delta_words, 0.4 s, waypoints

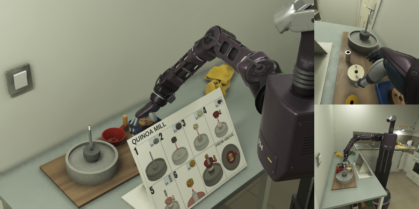R -35 1090 1404, 5 91 -41, -99 0 -13, 72, tips 13 -3 105, 18 81 106, 3 82 105, -11 82 102, -24 82 89. Base. Camera 1175, 0 57 82, 100 -1 0

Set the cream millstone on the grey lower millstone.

R right 1 down 44 near 19 open 1t500500500i500500500m500501500r500500500l500500500 B500500500
